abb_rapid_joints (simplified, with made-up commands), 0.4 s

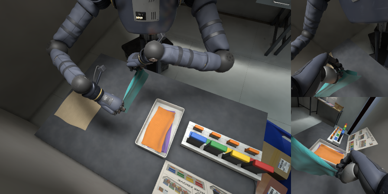R joints 53 43 -56 99 -94 65 162, 511 -109 212, -15 12 -98, 45 89 4, 0, tips 14 32 125, 23 46 124, 5 47 125, -11 43 56, -22 42 51. L joints 62 22 -66 116 93 -82 -29, 326 -30 274, -7 4 -100, 45 89 1, 0, tips 14 -43 123, 23 -56 125, 6 -56 124, -10 -43 56, -22 -42 51. Torso joints 797. Base. Camera 820 71 891, -47 -9 -88, -7 100 -6
T_ROB_R: MoveAbsJ [52.6,42.9,-55.9,98.6,-93.7,65.1,162.3], v10, fine, tool0;
T_ROB_R: g_MoveTo 0.0;
T_ROB_R: Set_thumb [13.9,32.4,124.7];
T_ROB_R: Set_index [23.1,46.1,124.3];
T_ROB_R: Set_middle [5.0,46.7,125.1];
T_ROB_R: Set_ring [-10.5,42.7,55.8];
T_ROB_R: Set_little [-21.9,41.9,51.1];
T_ROB_L: MoveAbsJ [62.1,22.4,-65.5,115.6,93.5,-82.3,-28.6], v10, fine, tool0;
T_ROB_L: g_MoveTo 0.0;
T_ROB_L: Set_thumb [13.9,-43.3,122.7];
T_ROB_L: Set_index [23.4,-55.6,125.2];
T_ROB_L: Set_middle [5.7,-56.5,124.5];
T_ROB_L: Set_ring [-10.1,-42.7,55.6];
T_ROB_L: Set_little [-22.0,-41.9,51.1];
Set_torso [797.2];
Set_base [0.0,0.0,0.0];

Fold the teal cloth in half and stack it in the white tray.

T_ROB_R: MoveAbsJ [50.4,43.4,-53.8,98.3,-84.9,67.1,165.9], v80, fine, tool0;
T_ROB_R: Set_thumb [17.1,52.8,118.1];
T_ROB_R: Set_index [20.6,38.8,121.1];
T_ROB_R: Set_middle [4.8,39.9,121.1];
T_ROB_R: Set_ring [-10.7,42.8,55.6];
T_ROB_R: Set_little [-21.2,41.1,51.8];
T_ROB_L: MoveAbsJ [66.6,20.8,-62.2,115.7,101.2,-87.0,-25.1], v150, fine, tool0;
T_ROB_L: Set_thumb [17.0,-55.0,118.4];
T_ROB_L: Set_index [21.6,-46.7,121.7];
T_ROB_L: Set_middle [5.5,-50.3,121.4];
T_ROB_L: Set_ring [-10.2,-43.0,55.2];
T_ROB_L: Set_little [-21.4,-41.2,51.4];
